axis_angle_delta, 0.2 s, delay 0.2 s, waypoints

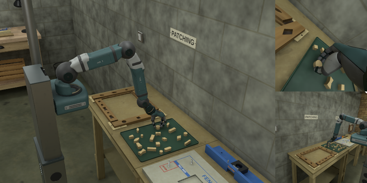R 596 -74 27, 0 0 -100, 99 -17 0, 25, tips 15 25 124, 21 65 125, 4 65 125. Base. Camera -255 -1377 1073, 42 78 -46, 88 -47 0

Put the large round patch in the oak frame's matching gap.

position: 0.0 0.0 2.0; rotation: -0.18 0.00 -0.98 0.6; gripper: 1.0; thumb: 0.0 0.4 -0.1; index: 0.0 -0.3 -0.1; middle: 0.0 -0.2 -0.1
base: 0.0 0.0 0.0
